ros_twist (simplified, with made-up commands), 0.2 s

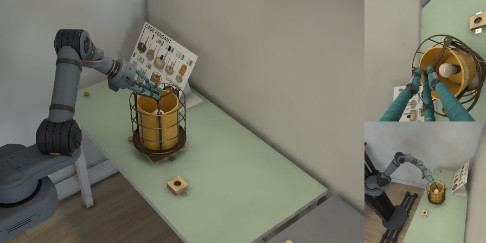R 700 219 284, 70 -30 -65, -64 -67 -38, 19. Base. Camera -100 -1017 1333, 46 62 -63, 80 -60 -1

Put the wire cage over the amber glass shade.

twist: {linear: {x: 0.001, y: -0.002, z: -0.021}, angular: {x: 0.00, y: 0.00, z: 0.00}}
gripper: {position: 0.009}
cmd_vel: {linear: {x: 0.000, y: 0.000}, angular: {z: 0.00}}
